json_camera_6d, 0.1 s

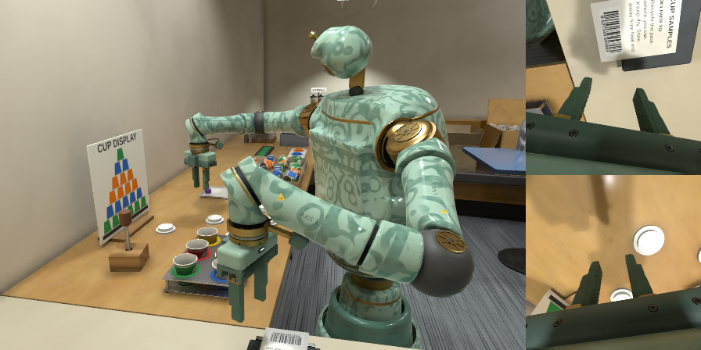R -218 36 1331, 0 96 27, 83 15 -53, 33. L -23 217 637, 0 96 28, -53 23 -82, 57. Base. Camera 518, -1 -96 -28
{"right": {"position": [-0.218, 0.036, 1.331], "rotation": [0.554, -0.225, 0.802, 0.833, 0.149, -0.533], "gripper": 0.033}, "left": {"position": [-0.023, 0.217, 0.637], "rotation": [0.849, 0.147, -0.508, -0.528, 0.235, -0.816], "gripper": 0.057}, "base": [0.000, 0.000, 0.000]}

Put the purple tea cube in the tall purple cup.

{"right": {"position": [-0.222, 0.020, 1.385], "rotation": [0.592, -0.225, 0.774, 0.806, 0.164, -0.568], "gripper": 0.033}, "left": {"position": [-0.023, 0.218, 0.637], "rotation": [0.849, 0.146, -0.508, -0.528, 0.235, -0.816], "gripper": 0.057}, "base": [0.000, 0.000, 0.000]}
